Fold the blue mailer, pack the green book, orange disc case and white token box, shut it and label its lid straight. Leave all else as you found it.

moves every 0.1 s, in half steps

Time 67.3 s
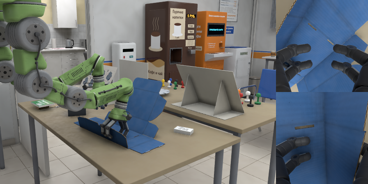C512 R469627554477595478429469437043t518471630i518531631m482531631r482469630e432566510 L449602601507600501511499599040t519528631i518472630m482473630r482527630e379568572

L403488497503582499500t500507503i500501500m500500501r500500501
Rt500491503 L404500484504580500500t500501497i500496502m500495502r500504502
Ri500501500 L418526477504570500500t500500496
Rt500491503 L437554479503556499500
Rt500491502 L464562487500534500500
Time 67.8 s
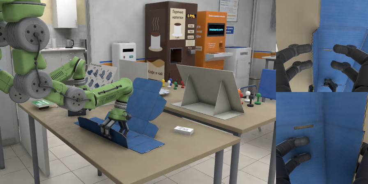C512 R469627554477595478429469437045t518470631i518531631m482530631r482469630e432566510 L426606597510600499571494571038t519527631i518474630m482473630r482526630e357571564

Rt500491502 L487556494
L500536500
hold
hold
Rt500493502m500499500
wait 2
Rt500494502 L503502499
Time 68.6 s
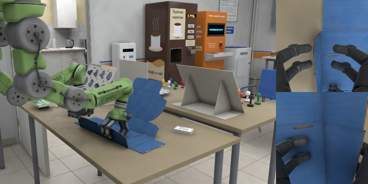C512 R469627554478595478429469437046t518469630i518531631m482530631r482469630e432566510 L424614596509600498574495567038t519527630i518473630m482473630r482527630e354574563

Rm500500499 L504504500
hold
Rt500495502
hold
hold
R496514494t500501501i500497500r500503500 L504522495500496500500
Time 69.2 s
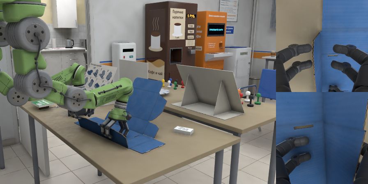C512 R469627554478595478429469437046t518470630i518531631m482531630r482469630e432566510 L425615596509600498574495567038t519527630i518473630m482473630r482527630e355575563

R492514492t500505500i500495499m500495499r500505499 L504542495500494500500
Rt500511497i500486495m500486495r500514495 L488532512
Rt500517494i500479490m500478490r500520490 L477512533502498501500
Rt500514495m500481492r500516493 L504504550500494500500
Rt500508498i500490497m500489497r500507498 L546500555500488500500
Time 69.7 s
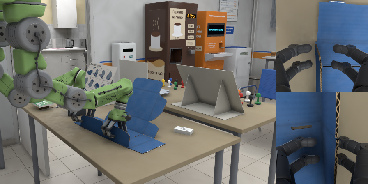C512 R468627553477595478429468437013t518485625i518513623m482514624r482489622e432566510 L425621604509600498570495571038t519527630i518473630m482473630r482527630e355577564

Rt500502502i500499502m500498502r500499504 L574500536502486501500
Rt500500503i500502504m500502504r500496505 L586504509502488501500
R498506495t500500503i500502504m500503504r500497504 L581518494498504504500m500501500
Rt500500503m500501503 L568532488495518507500
R493506495t500489503i500509503m500509503r500490503 L551528472498514505500m500502500
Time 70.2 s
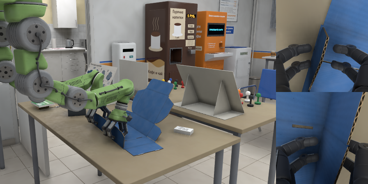C512 R469628553475594478430467437013t519486628i518515628m482515628r482486627e432566510 L446626605504600496572500570038t519527630i518473630m482471631r482527630e374573573

Rt500491502i500506502m500506502r500493503 L537516455m500503500
Rt500493501i500508501m500508501r500491502 L531508448
Rt500493502i500505501m500505501r500493502 L529504454
Rm500504500 L518502473
Ri500503500 L503500497m500503499
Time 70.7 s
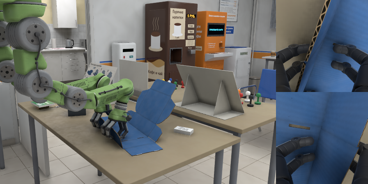C512 R468627553476595478429467437030t518479629i518524630m482524630r482477629e432566510 L453628595504600497572500569038t519527630i518473630m482473631r482527630e379573570

Rt500495502m500502500 L475496528
Rr500497501 L451490553
L449486556m500501500
L459486550m500499500
L465484546
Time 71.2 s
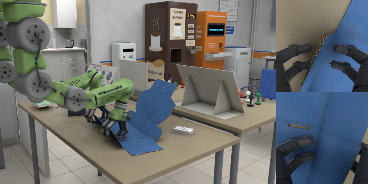C512 R468627553476595478429468437032t519478629i518526630m482526630r482476630e432566510 L442625608504600496572500569038t519527630i518473630m482474630r482527630e373573573

L468484547500500500500m500498500
L482486562496500494500
L496486579494500489500
L501486588496502485500
L504490585496502485500
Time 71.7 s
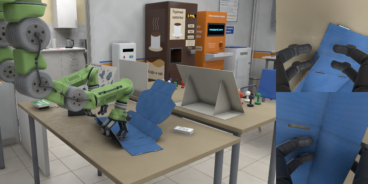C512 R469627553477595478429468437032t519478629i518526630m482526630r482475630e432566510 L439621628513599492573496569038t519527630i518473630m482472630r482527630e373571581

L514506572496500489500m500501500
L524522556496498494500
L535530535
L540528513
L544516480
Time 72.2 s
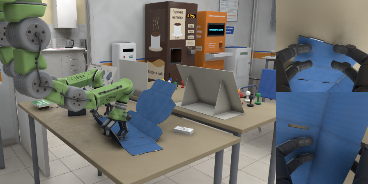C512 R469627554477595478429468437032t519477629i518526630m482526630r482475630e432566510 L446627639517598489572496569038t519527630i518473630m482473630r482527630e380567592

L538500449
L500474435505500502500
L467458431507500505500
L475460422509500508500
L498476414510500513500
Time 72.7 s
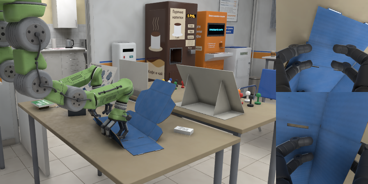C512 R468627553477595478429468437033t519477629i518526630m482526630r482475630e432566510 L446619620513599496572494569037t519527630i518474630m482473630r482527630e376571581

L500502419505500513500
L489528430500498511500
Rt500502501i500494500m500494500r500505500 L481538433496498509500i500498501
Rt500509501i500491500m500492500r500509500 L483536440499498508500
L508524451
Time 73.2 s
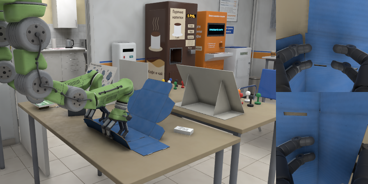C512 R469627553477595478429468437025t519481629i518522631m482521630r482480630e432566510 L443626603504600496572500569038t519527630i518473631m482473630r482527630e373574572

L535516459
L550510465
L544504474
L501496507
L456488542
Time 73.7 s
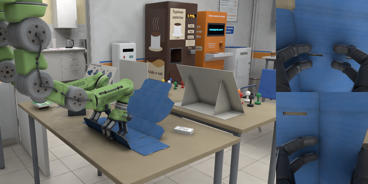C512 R469627553476594478430467437019t519486630i518521631m482519630r482484630e432566510 L450627599504600496572500569038t519527630i518473631m482473630r482527630e378573571

L443478549
L455470544
L463466539
L467466536499494502500t500498500i500502500m500502500r500498500
L477468523500466504500t500497499i500505498m500504499r500496499
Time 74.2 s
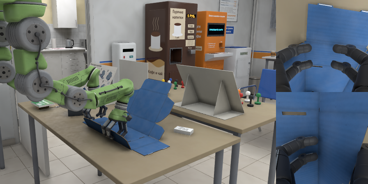C512 R468627553475594478430467437018t519486630i518520631m482519630r482484630e433566510 L438619611504600496568500573036t519526630i518474631m482474630r482526630e371572574

L490466509500434504500t500498500i500502500m500501500r500499500
L497458503500420504500t500497499i500505498m500505498r500495498
L497450503499418506500t500500501i500499501m500499501r500501501
L503448499499418506500
L512452492500418504500
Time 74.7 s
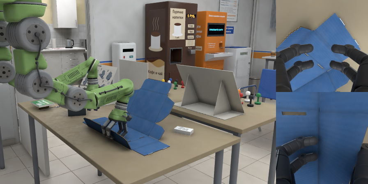C512 R468627553475594478430467437018t519486630i518520631m482519630r482484630e433566510 L438607611502600498500502600032t519524631i518476630m482476631r482524631e373569575

L524460484501418503500
L532472477501418503500
L529482478501418503500
L523490482501424503500
L513494490499454502500
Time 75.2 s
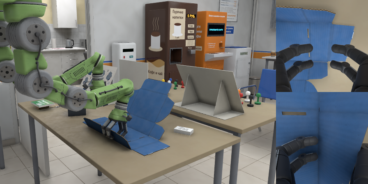C512 R468627553475594478430467437018t519486630i518520631m482519630r482484630e433566510 L445601607500600501436500577033t519524631i518475631m482475631r482525631e380567575

L503496497500484500500
L498500499
hold
R496510494498500504500 L499500497498504499500t500503500i500498500m500498500r500502500
R497518497493500510500 L504496491498512499500
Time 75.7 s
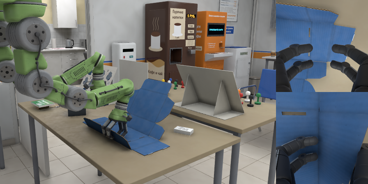C512 R469627553474594478430466437018t519487629i518520631m482519630r482484630e433565510 L445601606500600500432500573035t519526631i518475631m482474631r482526631e380566575

R497526497486500516500e517498516 L505496483500526500500t500502500i500498500e497486492
R498524495483500519500e517508516 L495500476501552498500e479480484
R496522494481500522500e519514517 L483504475500576496500e461478479
R496522494481500524500 L473508477500588496500
R494520493478500525500 L469510480502588495500
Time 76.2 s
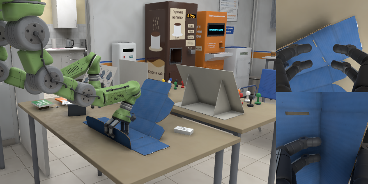C512 R470627555463587468435451442012t519492626i518521631m482519631r482490626e441563518 L441601600504600499487501599038t519527631i518473631m482473631r482527631e374562571

R492518492479500523500 L470516483502588495500e456500481
R493518490481498522500 L475522487502588496500
R491518490486498518500 L482530492504588495500
L489536495504586495500
L495538496504574495500
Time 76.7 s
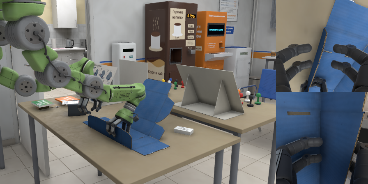C512 R470626555455581462440442446010t519494625i518520632m482519631r482492625e448556524 L435609597508600498564497577038t519527631i518473631m482473631r482527631e364564567

L498538499503556497500
L500532500501532498500
L502522501
L502512501
hold
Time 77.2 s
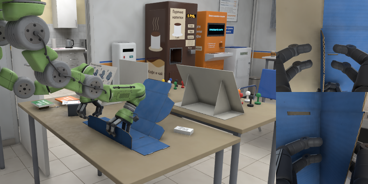C512 R470626555455581462440442446010t519494625i518520632m482519631r482492625e447557524 L435615597508600497578495562038t519527631i518473631m482473631r482527631e362566566

hold
hold
R487524485496498505500 L502520501500498500500
R487526485500498500500 L499538506
R487526485 L486530522
L481512540500498500500
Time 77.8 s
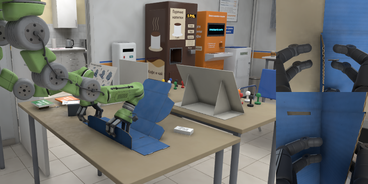C512 R470626555459584465438446444010t519494625i518520631m482519630r482492625e445559522 L434620599509600497578495563038t519527631i518473631m482473631r482527631e361568566

L513504551500494500500
L553504554502488501500
L580502531502486501500
L588506504500490500500
L583520490498504504500
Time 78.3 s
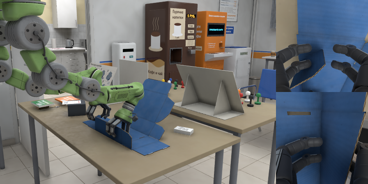C512 R470626555459584465438446444010t519494625i518519631m482518630r482492625e445559522 L447622608508600498572496569038t519527631i518473631m482470631r482527631e375566574

L572534486499516508500m500503499
L554530467498514505500m500503499
L538518449m500503499
L529510443
L526504450m500501500
